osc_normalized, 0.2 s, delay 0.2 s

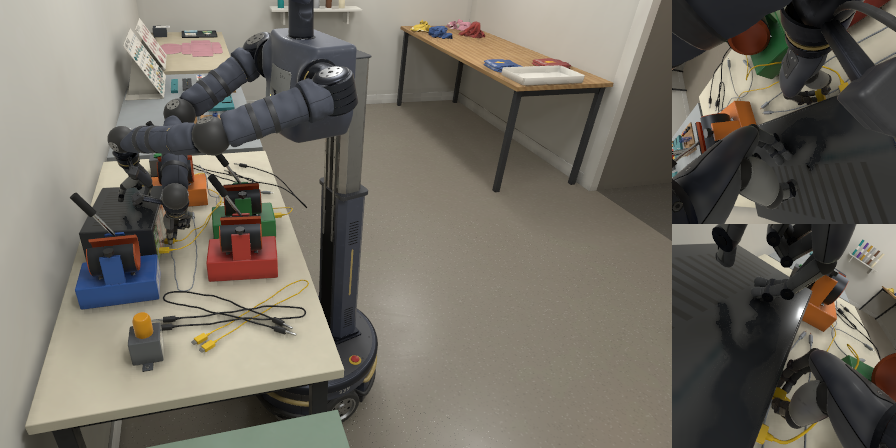R 474 -55 844, 18 -2 -98, -38 -92 -5, 12, tips 16 33 124, 24 60 125, 7 60 125, -10 43 56, -22 42 51. L 561 -147 957, 50 -29 -82, 87 15 47, 28, tips 15 -25 124, 23 -68 126, 6 -68 125, -10 -40 66, -22 -39 60. Base. Camera 737 1316 1711, -45 -72 -52, -86 51 4

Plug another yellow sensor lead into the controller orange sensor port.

[0.021, -0.008, 0.000, 0.000, 0.000, 0.000, 0.99, 0.000, 0.000, 0.000, 0.000, 0.000, 0.000, 0.000, 0.000, 0.000, 0.000, 0.000, 0.000, 0.000, 0.000, 0.000, 0.000, 0.000, 0.000, 0.000, 0.000, 0.000, 0.42, 0.000, 0.000, 0.000, 0.000, 0.000, 0.000, 0.000, 0.000, 0.000, 0.000, 0.000, 0.000, 0.000, 0.000, 0.000, 0.000, 0.000, 0.000]
